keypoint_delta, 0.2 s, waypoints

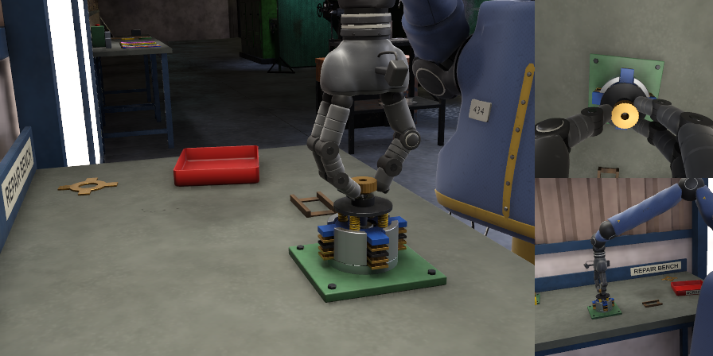R 116 222 777, -1 100 -1, -96 -1 -28, 25, tips 0 -25 176, 15 22 177, -15 22 177. Base. Camera 347, -1 27 96, 100 4 0

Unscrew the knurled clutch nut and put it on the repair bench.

R499496498487500494514501508t500502499i500498500m500499500 B500500499
